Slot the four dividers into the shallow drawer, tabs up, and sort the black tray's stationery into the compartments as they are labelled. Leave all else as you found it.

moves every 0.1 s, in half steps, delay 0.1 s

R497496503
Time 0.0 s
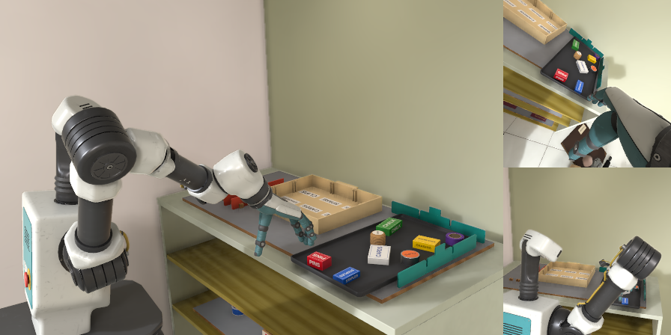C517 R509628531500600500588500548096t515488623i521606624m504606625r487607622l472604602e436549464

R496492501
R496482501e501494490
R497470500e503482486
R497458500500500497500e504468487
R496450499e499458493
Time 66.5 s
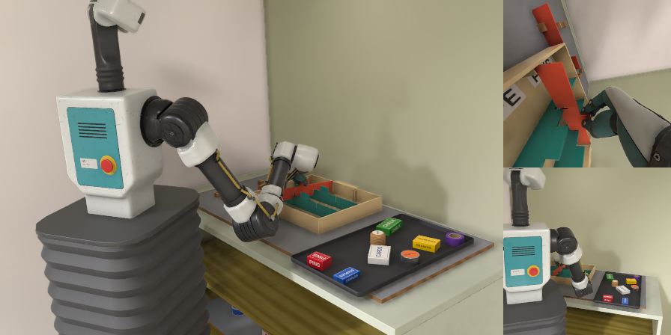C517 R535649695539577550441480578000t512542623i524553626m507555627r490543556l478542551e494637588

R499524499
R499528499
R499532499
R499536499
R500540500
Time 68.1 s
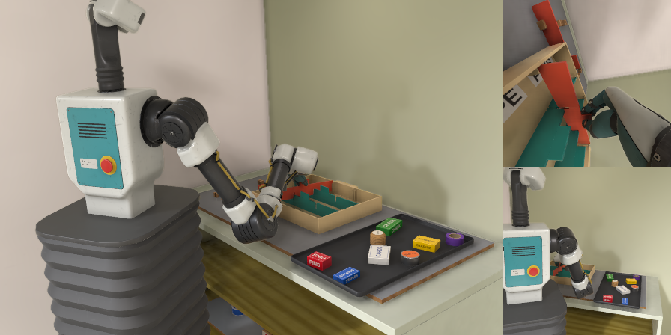C517 R535649695540575552441478578000t511543623i524553626m507555627r490543556l478542551e493638587

R503498500504498501500
R501498499506498497500
R497500497506500491500
R496500496507500490500
R493500496507500490500
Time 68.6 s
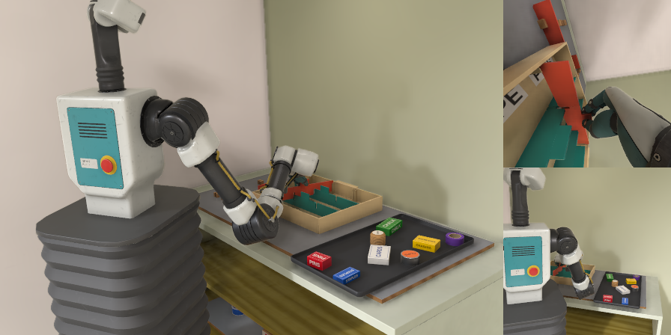C517 R535649695542572555440476577000t511543623i524553626m507556627r490543556l478542551e493638585

R493500496506500491500
R493500496506500491500
R494502497
R496508499
R496512499
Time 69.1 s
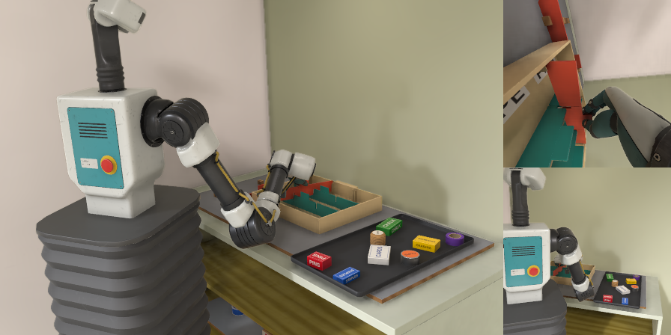C517 R535649695545568557440476576000t511543623i524553626m507556627r490543556l478542551e491639583

R497516497
R499520499
R499524499t509538476m497476484
R499528499
R499532499
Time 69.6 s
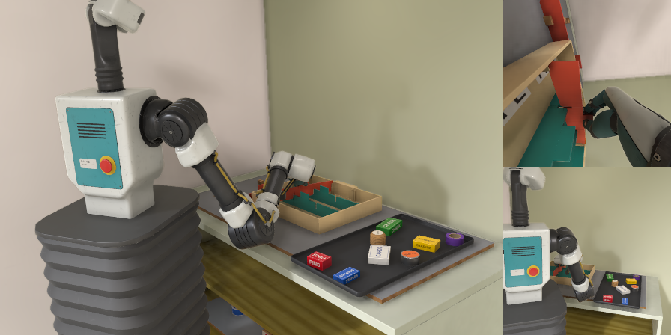C517 R534650695546567559439475576000t510543623i524553626m507556627r490543556l478542551e491639582

R499536499t511538476
R500540500
R500544500
R500546500493498501500
R500550500
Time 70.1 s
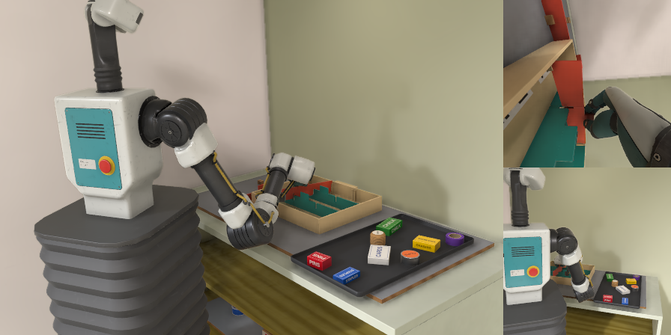C517 R534650694546566560439474575000t508544622i524553626m507556627r490543556l478542551e491639582

R500502506500500500500
hold
R501502507
hold
hold
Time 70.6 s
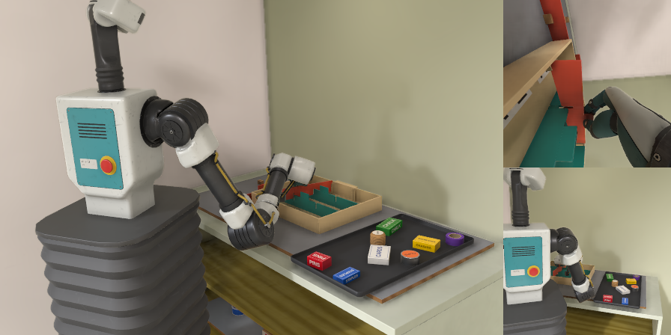C517 R535650695546566560440473575000t509544622i524553626m507556627r490543556l478542551e491640582

hold
R499498501500500500500
hold
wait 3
R497496500500500500500
hold
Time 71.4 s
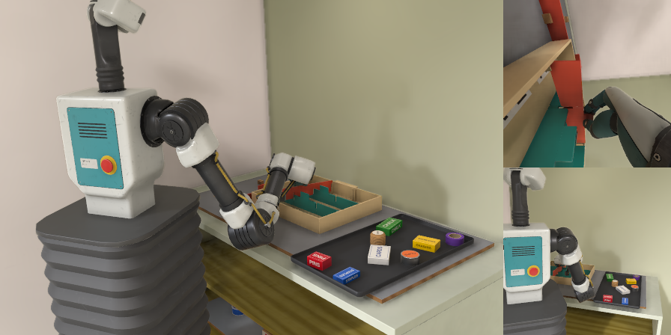C517 R535650695546566560440473575000t510544622i524553626m508556627r490543556l478542551e491639582

hold
hold
R497498500t506526487i496485493m498484491
R499502501500498497500t501506498i499496499m499496498
R499506501497498497500t500499500i499502500m499501500
Rt499497500i498504500m498503500
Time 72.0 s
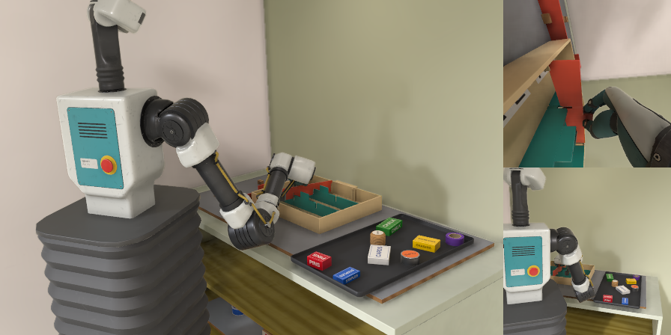C517 R535650695546566560439473575000t509543623i525554626m509557627r490543556l478542551e491639582

Rt501493500i500507499m500506499r500500501l500500501
Rt504484501i500515499m500512498r500497503l501498503
Rt505486501i499511499m498509498r500498506l501497504
Rt504492501i499506500m498504499r500499504l500499503
Ri499500500r500500503l500500502
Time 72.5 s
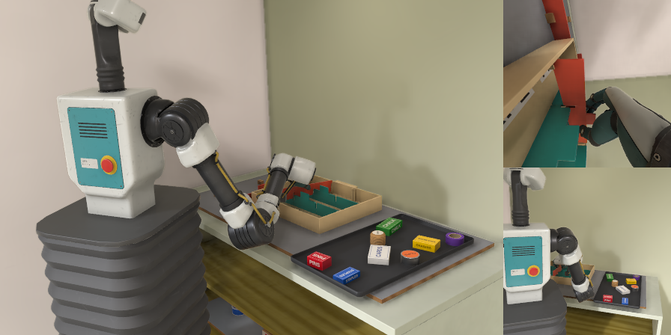C517 R535651695546566559439475575026t514527624i524567625m507568625r490541561l478540555e491639582

Rm500498500r500500502l500500502
hold
Rm500499500r500500502l500500502
Rr500500502
Rr500500502l501500502
R496494499r500500502
R494490497494498503500
R490484496487496507500l500500501
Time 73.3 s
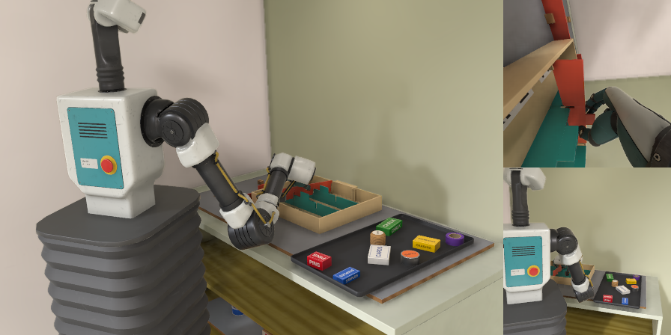C517 R534651695545567559439475575024t514527624i524567625m506566625r490541565l479540559e491639582

R489480494482494510500l500499501
R483482492480494511500
R479486487480494511500
R474492483480494511500
R472496480480494511500
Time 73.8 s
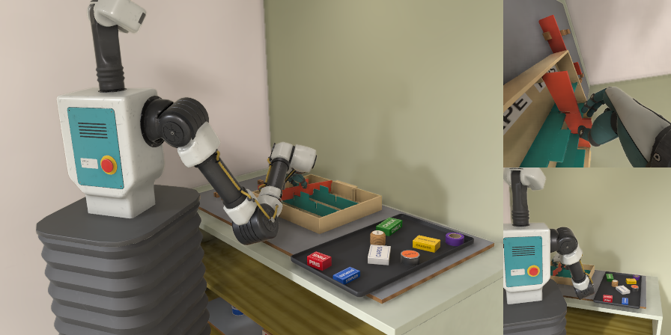C517 R531648693537578551438480576024t514527624i524567625m506566625r490541566l479539560e493638585

R469500480480494511500
R469500480480494511500
R469500480480494511500
R469500480480494511500
R470500482480494511500
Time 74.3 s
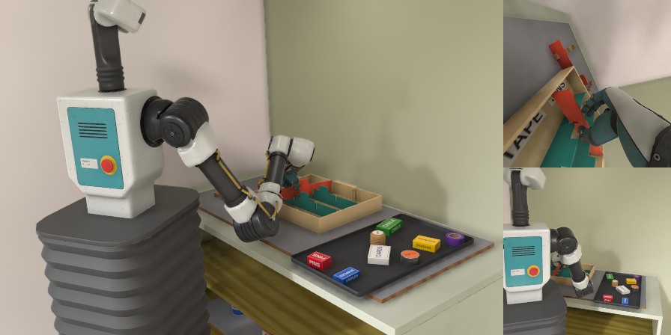C517 R523649687526589537435487575024t514527624i524567625m506566625r490541566l479539560e494637588

R474500483483496511500
R480498486486496509500
R487500490
hold
hold
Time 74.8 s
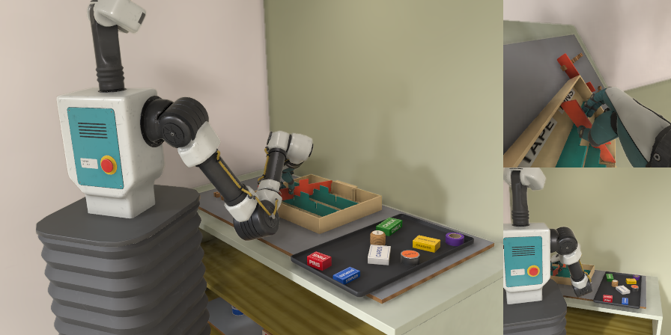C517 R519650684520593530434491574024t514527624i524567625m506566625r490541566l479539560e494636589

R497496500
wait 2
Rt501504500i500496500m500495500
hold
Ri500496500m500495500
Rt500503500i500495500m500495500
Rt500503500m500495500
Ri500495500m500495500
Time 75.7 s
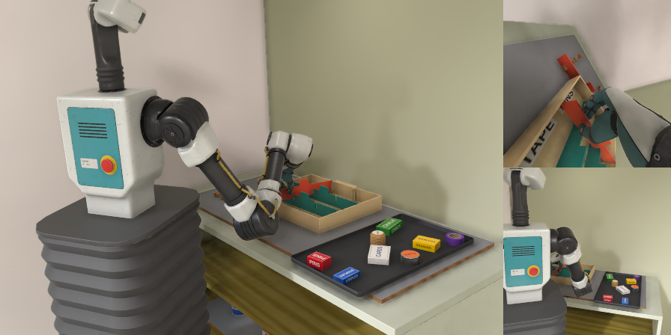C517 R519650684520593530434490574013t515532624i524561625m506559625r490541566l479539560e494637589

Rt500503500i500495500m500495500
Rt500503500i500495500m500495500
Rt500503500i500495500m500495500
Rt500503501i500494500m500501500
Rt500504500i500500499m500501499
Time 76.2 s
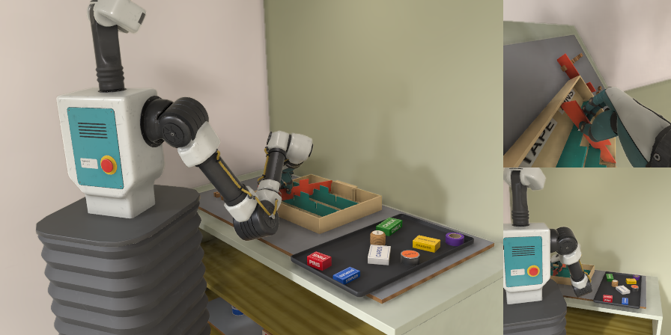C517 R519650684520593530434490574003t515536624i524554626m507553626r490541566l479539560e494637589

Rt500505500i500501499
Rt501511496i498492497m499492497l500500499
Rt503525488i496482493m498484493r500500497l501501498
Rt505537477i493475488m498478487l501500497
Rt505539476i492476488m497479487r500500497l501501497
